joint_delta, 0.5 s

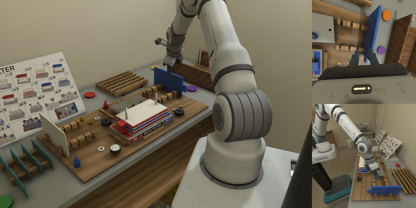R joints 58 49 84 -5 24 -47, 430 -606 167, 18 -35 -92, -16 -93 33, 29. Torso joints 589. Base. Camera 55 580 703, 31 -81 -50, -93 -36 1

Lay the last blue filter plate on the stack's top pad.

R524637186583815554500 B500500500
